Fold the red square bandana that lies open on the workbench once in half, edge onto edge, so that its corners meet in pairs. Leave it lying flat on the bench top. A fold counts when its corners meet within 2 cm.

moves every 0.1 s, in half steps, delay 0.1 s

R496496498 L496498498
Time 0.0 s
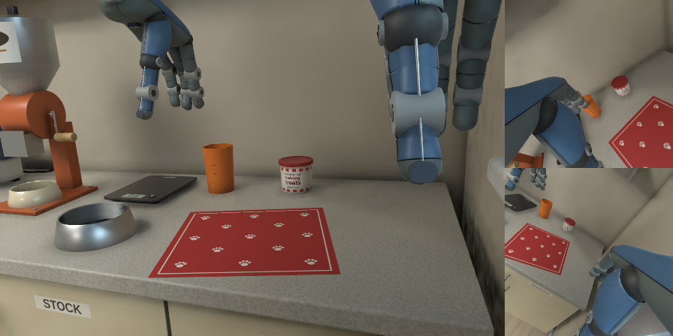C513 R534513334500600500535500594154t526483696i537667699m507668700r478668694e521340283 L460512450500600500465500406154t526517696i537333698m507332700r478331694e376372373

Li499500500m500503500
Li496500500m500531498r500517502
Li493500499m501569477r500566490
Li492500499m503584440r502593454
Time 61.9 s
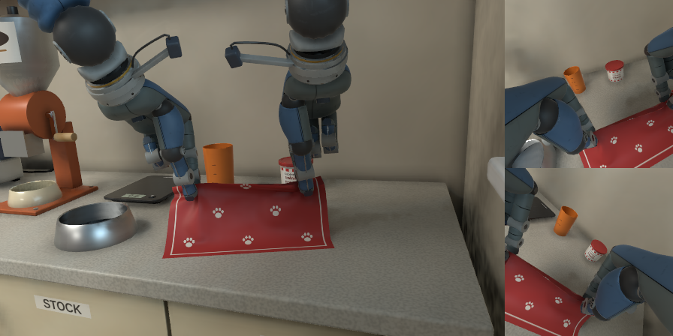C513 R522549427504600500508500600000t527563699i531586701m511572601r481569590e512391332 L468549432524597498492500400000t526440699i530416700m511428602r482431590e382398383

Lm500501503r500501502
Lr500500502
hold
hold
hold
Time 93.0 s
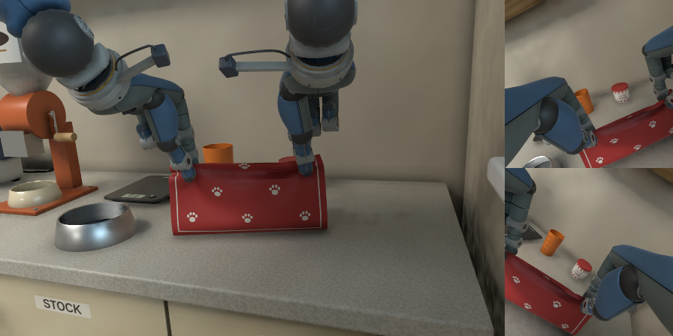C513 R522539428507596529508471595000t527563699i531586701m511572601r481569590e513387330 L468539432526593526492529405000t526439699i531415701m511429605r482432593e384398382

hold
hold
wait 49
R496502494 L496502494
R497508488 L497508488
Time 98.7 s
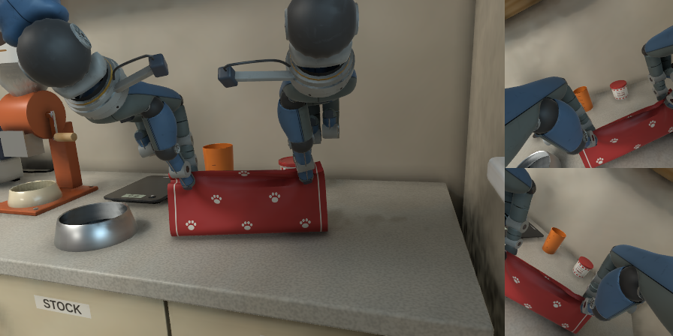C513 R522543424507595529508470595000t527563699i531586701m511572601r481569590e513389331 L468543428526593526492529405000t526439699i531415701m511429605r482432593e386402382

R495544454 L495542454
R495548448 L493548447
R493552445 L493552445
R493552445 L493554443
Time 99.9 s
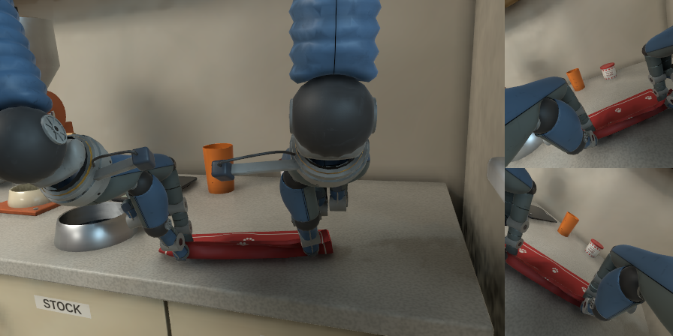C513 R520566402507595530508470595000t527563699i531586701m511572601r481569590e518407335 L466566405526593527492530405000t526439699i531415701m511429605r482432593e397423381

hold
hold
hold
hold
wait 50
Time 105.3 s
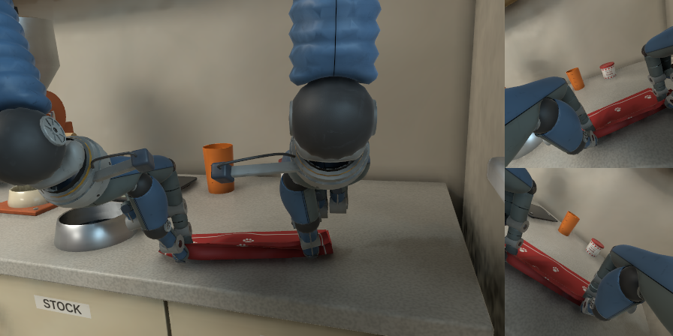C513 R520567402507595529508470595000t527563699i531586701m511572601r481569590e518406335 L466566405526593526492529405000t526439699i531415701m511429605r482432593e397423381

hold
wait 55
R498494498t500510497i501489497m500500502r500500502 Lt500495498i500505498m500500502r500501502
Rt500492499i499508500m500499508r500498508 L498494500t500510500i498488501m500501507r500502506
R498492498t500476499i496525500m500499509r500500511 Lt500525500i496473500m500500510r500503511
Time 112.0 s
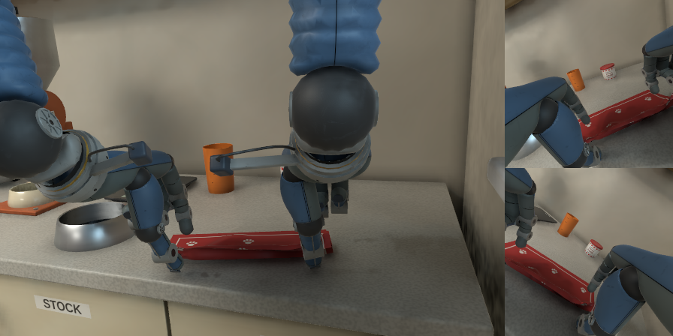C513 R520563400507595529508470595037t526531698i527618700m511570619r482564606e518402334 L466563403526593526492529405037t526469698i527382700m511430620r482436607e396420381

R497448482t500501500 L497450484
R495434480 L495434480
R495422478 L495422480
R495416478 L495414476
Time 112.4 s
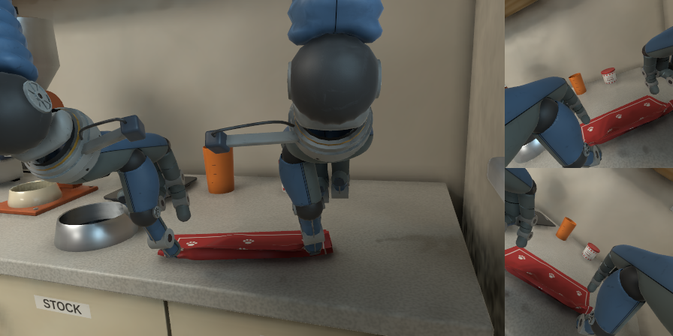C513 R520554397507595529508470595036t526531698i527618700m511570619r482564606e518392330 L466554400526593527492530405037t526469698i527382700m511430620r482436607e395411380

R495414478e492426471 L495414476
R495424480e492434471 L495424480
R495434484e494446474 L497436484
R495450488e499462478 L497452488
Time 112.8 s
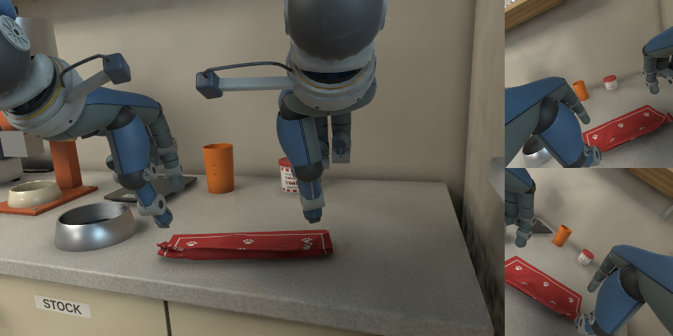C513 R519540393507595529508470595036t526532698i527618700m511570619r482564606e516379325 L465540397526593527492530405037t526469698i527382700m511430620r482436607e393398378

R497462492e501474484 L499464490
R496478494e502488492 L498478494
Re502500498
hold
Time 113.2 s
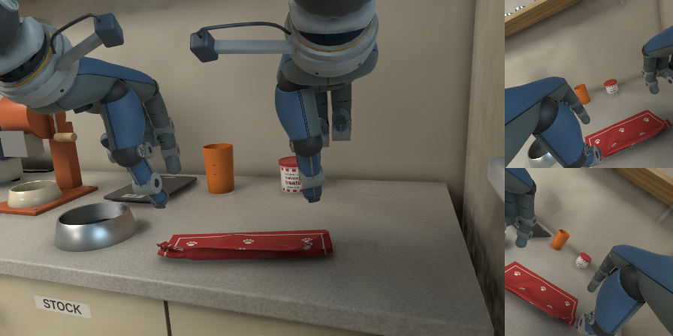C513 R519534392507595529508470595036t526532698i527618700m511570619r482564606e516374322 L465534395526593526492529405037t526469698i527382700m511430620r482436607e392395377

hold
L496496498
hold
hold
hold
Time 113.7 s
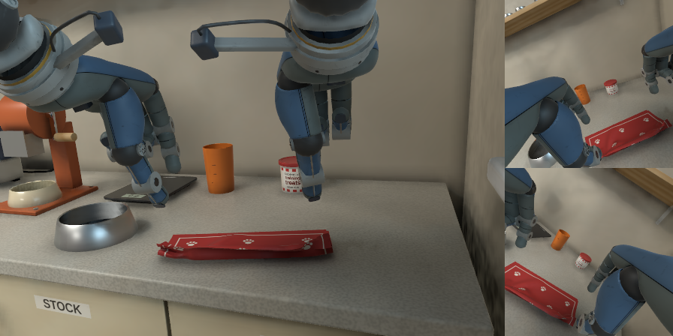C513 R519534392507595529508470595036t526532698i527618700m511570619r482564606e516374322 L465534395526593526492529405037t526469698i527382700m511430620r482436607e392394377

R496496496 L496496500
hold
hold
hold
hold
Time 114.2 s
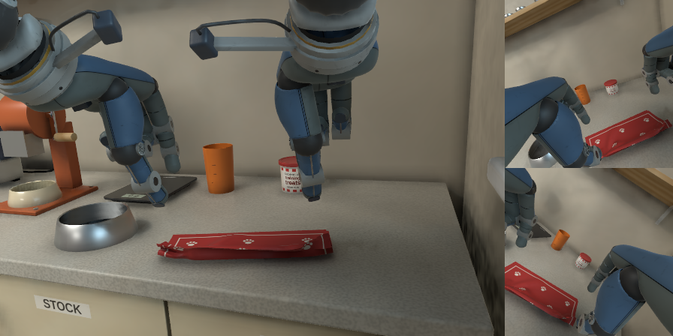C513 R519534392507595529508470595036t526532698i527618700m511570619r482564606e516374322 L465534395526593526492529405037t526469698i527382700m511430620r482436607e391394377

Lt500505501i500493501m500500505r500500501
Lt500520503i502477503m499494532r500502520
Lt501531501i505467501m497461565r497483560
Lt501540497i507467498m494425567r496438582
Lt500530496i508474496m498413542r495401560
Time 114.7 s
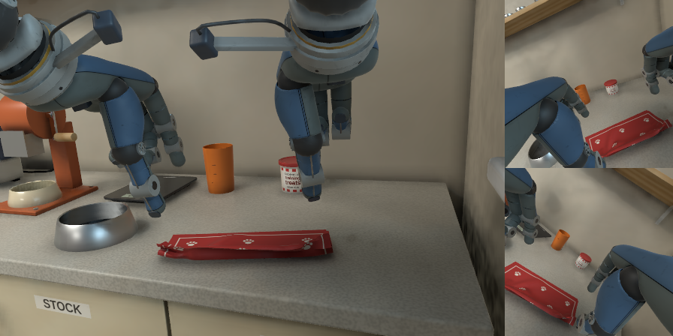C513 R519534392507595529508470595036t526532698i527618700m511570619r482564606e516374322 L465534395526593526492529405105t527501700i532348702m507392687r479417672e391394377

Li505486497m500443512r499417522
Li503494499m501474501r501457500
Lm501492499r501485498
hold
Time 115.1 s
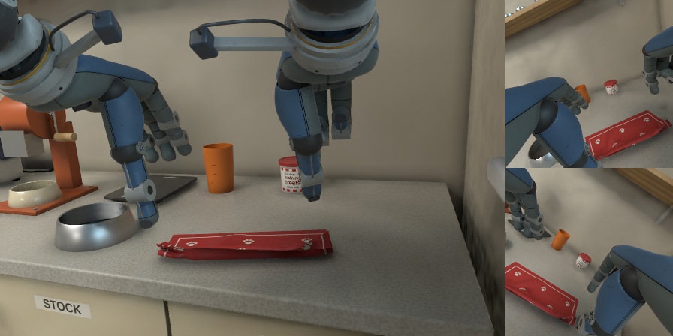C513 R519534392507595529508470595036t526532698i527618700m511570619r482564606e516374322 L465534395526593526492529405154t526517696i537333699m507333700r478333694e391394377

hold
hold
Rt500497501i500505501m499500504r500500501 Li500498499
Rt500484502i501519502m498505528r500498515
Rt500467501i502530501m497535563r498507549
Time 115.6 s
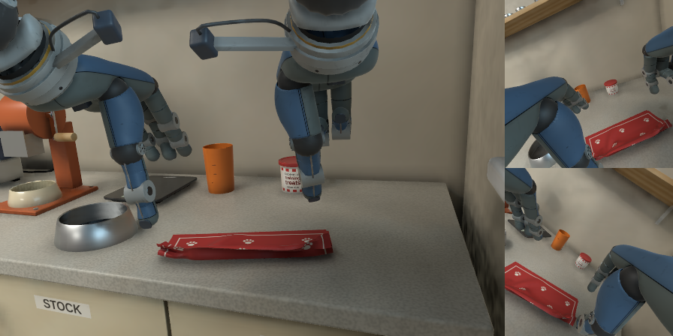C513 R519534392507595529508470595045t526526699i527626702m510569629r482563611e516374322 L465534395526593526492529405154t526517696i537337700m507332699r478331694e391394377

Rt501462499i508538498m497569569r496558581
Rt501473498i503528496m498581547r498598567
Rt500483496i507517496m499555515r497592531
Ri504506499m500529501r498541503
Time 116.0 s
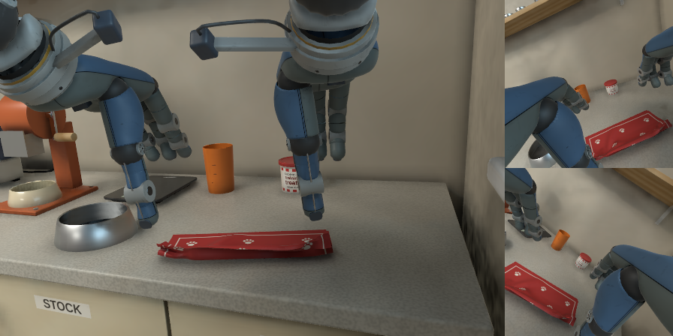C513 R519534392507595529508470595145t527487698i533665699m507653701r478652696e516374322 L465534395526593526492529405154t526517696i537338700m507332699r478331694e391394377

Rm500515499r500516497
hold
hold
Rr500502500
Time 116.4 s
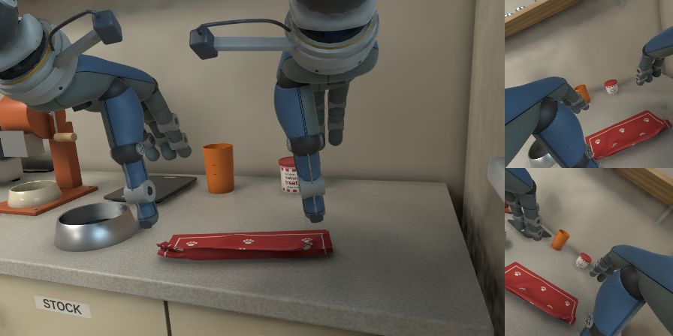C513 R519534392507595529508470595154t526483696i537667698m507667700r478669694e516374322 L465534395526593526492529405154t526517696i537338700m507332699r478331694e391394377

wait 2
R503504490498500500500 L499506490498500500500
R509514479494500502500 L499516480496500502500
R518528469486500503500 L502532470488498507500e503522508
R520536465478500503500 L504538468479498511500
R520538469472500504500 L506540472471498514500
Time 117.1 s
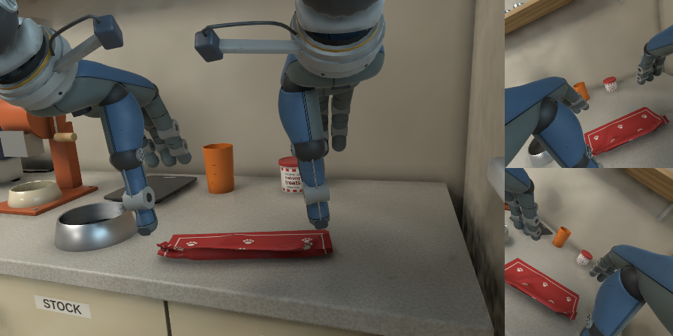C513 R521538388505597524508476597154t526483696i537667698m507667700r478669694e518375322 L465538392524595522492525403154t526517696i537338700m507332699r478331694e392397377

R515534477470500504500 L503536478469500514500
R511530483470500504500 L501534484469500514500
R509532485470500502500 L501534486469500514500
R509540485470500502500 L501544488471500514500
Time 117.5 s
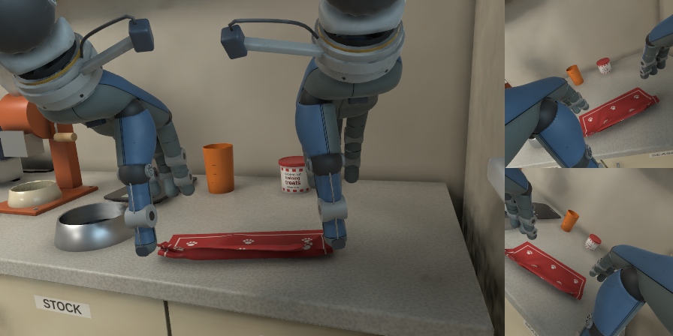C513 R524545383502600505508495600154t526483696i537667698m507667700r478669694e520375321 L466546387514599504491505401154t526517696i537338700m507332699r478331694e390397378

R509550487474500500500 L503550488475500512500
R507548490484500501500 L501550490484500507500
R502544492 L501544490
R499536486 L497538488
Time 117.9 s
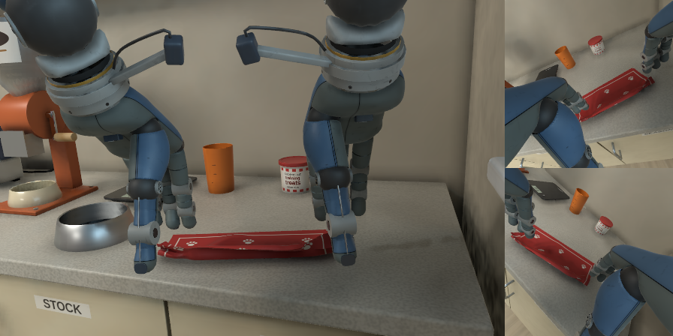C513 R526555380501599489508511599154t526483696i537667698m507667700r478669694e522381323 L467555385507599489492489401154t526517696i537338700m507332699r478331694e391402380

R495536480 L495534482
R493536478 L495532482
R495536482 L495528484
R497532488 L497526488
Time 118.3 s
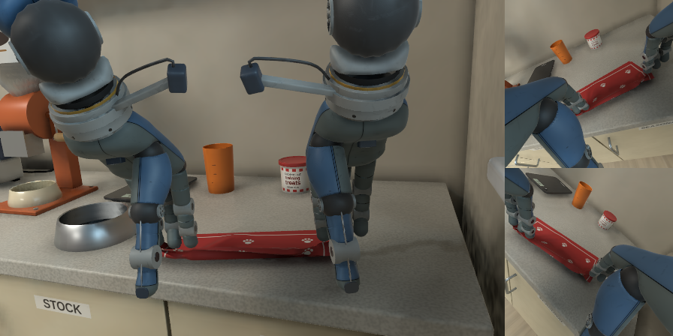C513 R526562377501599490508510599154t526483696i537667698m507667700r478669694e522387326 L466562382507599489492490401154t526517696i537338700m507332699r478331694e394408380

R498526494 L497520492
R496516496 L496512494
R496502496 L496502498
R496486496 L496484500
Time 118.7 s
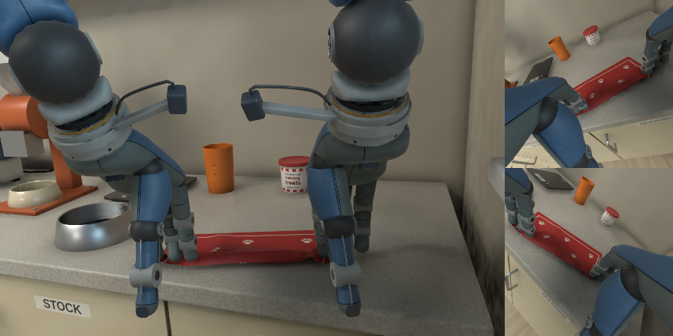C513 R526566376501599490508510599154t526483696i537667698m507667700r478669694e522391328 L466566381507599489492490401154t526517696i537338700m507332699r478331694e395410380

R496470498 L496470498
R496454500 L496454498e486474501
R496442500 L498446498e486468499
R498442500 L498444500e484466499
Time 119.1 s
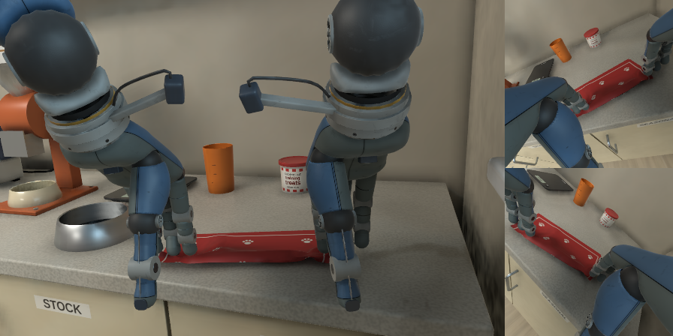C513 R526561376501600490508510599154t526483696i537667698m507668700r478669694e521385325 L466561381507599490492490401154t526517696i537338700m507332699r478331694e393405379

R498450498 L498450498
R498468500 L496468498
hold
hold
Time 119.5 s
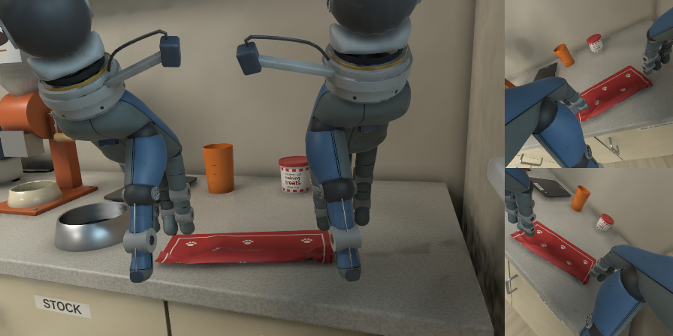C513 R526554376501599490508510599154t526483696i537667698m507667700r478669694e521379322 L466553381507599490492490401154t526517696i537338700m507332699r478331694e391400379

L498498500
hold
hold
hold
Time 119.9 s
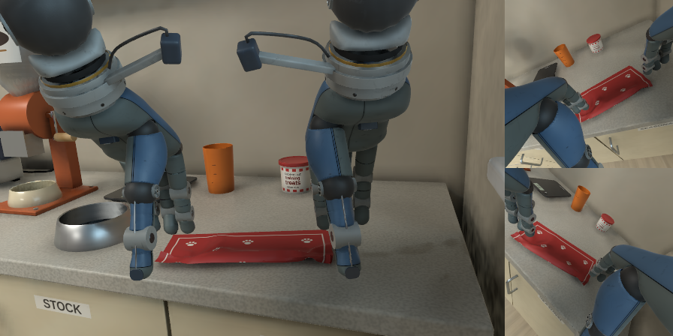C513 R526554376501599490508510599154t526483696i537667698m507667700r478669694e521379322 L466553381507599489492490401154t526517696i537338700m507332699r478331694e391400379

hold
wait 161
R496478498 L496480498
R496458496 L496460498
R494430494 L496430494
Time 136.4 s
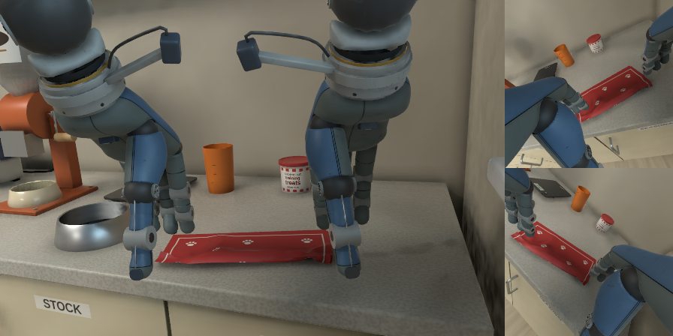C513 R526553376501599490508510599154t526483696i537667698m507667700r478669694e521377321 L466552381507599489492490401154t526517696i537338700m507332699r478331694e391398379

R493412490 L493412490
R489402485 L491402483
R487402481 L487402481
R485414479 L487414477e469444486
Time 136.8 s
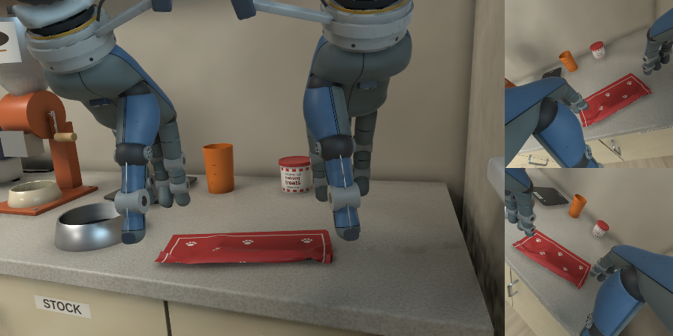C513 R525537374501600491508509599154t526483696i537667698m507667700r478669694e519363312 L465537379508599490492490401154t526517696i537338700m507332699r478331694e386384375

R487428479 L487428479
R487446481 L487448481
R489462483 L489462485
R493476490 L493478490
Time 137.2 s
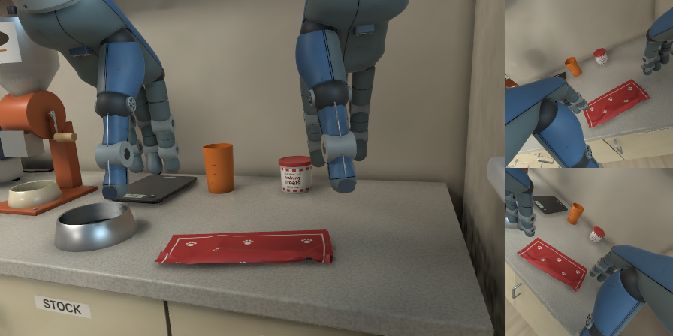C513 R523525371501600491508509599154t526483696i537667698m507668700r478669694e517354305 L464525375508599490492491401154t526517696i537338700m507332699r478331694e382376373

hold
hold
hold
hold
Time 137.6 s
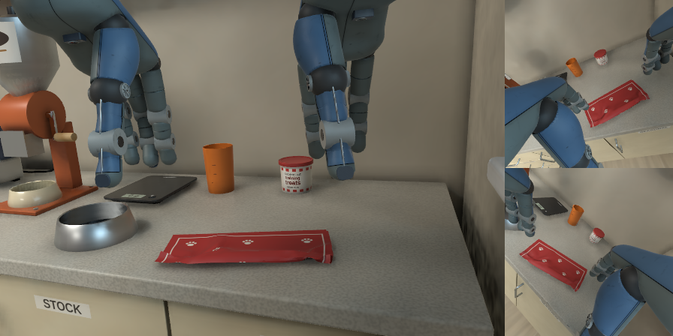C513 R523524370501599490508510599154t526483696i537667698m507667700r478669694e517353304 L463523375507599490492490401154t526517696i537338700m507332699r478331694e381376372

hold
hold
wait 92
Li500494498
hold
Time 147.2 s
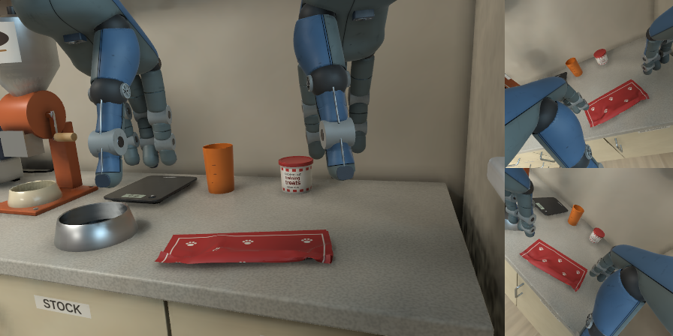C513 R523524370501599490508510599154t526483696i537667698m507667700r478669694e517353303 L463523375507599489492490401154t526517696i537338700m507332699r478331694e381376372

hold
hold
hold
hold
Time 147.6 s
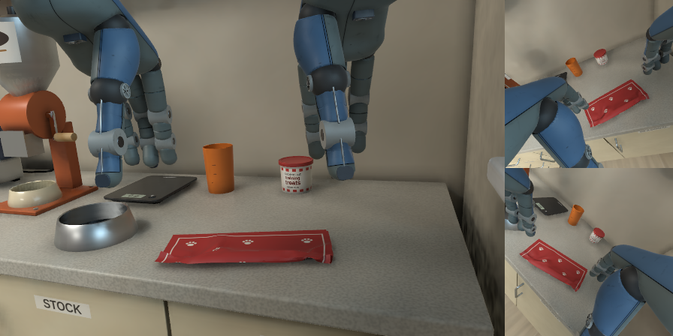C513 R523524370501599490508510599154t526483696i537667698m507667700r478669694e517353303 L463523375507599489492490401154t526517696i537336699m507332699r478331694e381376372

done
